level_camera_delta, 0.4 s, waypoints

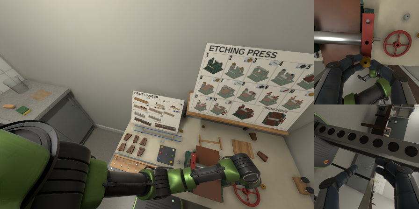R 298 952 -143, -92 31 -25, -20 -91 -37, 39, tips 0 -29 145, 12 28 146, -12 28 146. L 394 716 79, -2 100 -1, 96 1 -30, 16, tips 0 17 144, 12 -17 146, -12 -15 146. Base. Camera 1776, 0 77 64, 100 0 0

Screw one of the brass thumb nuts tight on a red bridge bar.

R500500500500500500501t500500500i500500500m500500500 L499502500500549500485t500488495i500511496m500510496
